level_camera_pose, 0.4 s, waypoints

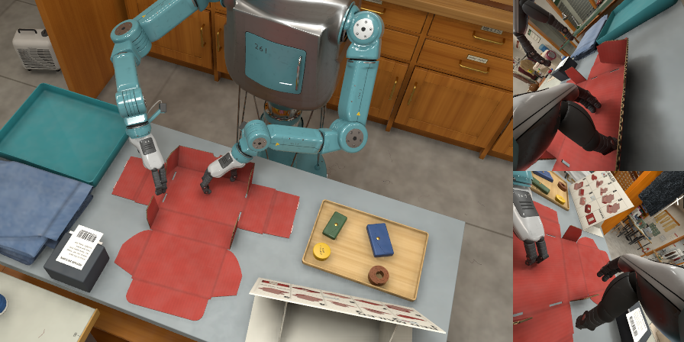R -245 1195 807, -8 100 -4, 45 0 -89, 84, tips 15 -3 124, 21 96 125, 4 96 125. L -70 1319 869, -3 100 -2, 90 3 43, 67, tips 17 -7 124, 21 -88 125, 4 -89 125. Base. Camera 1337, 3 82 57, 100 -3 0
R439799452492600496545500411084t500500500i500500500m500500500 L483830467497600498590503543067t500500500i500500500m500500500 B500500500

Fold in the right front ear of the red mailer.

R439799451492600496545500411083t500499500m500501500 L484833468497600499593504538078t504510500i500499500m500500501 B500472529
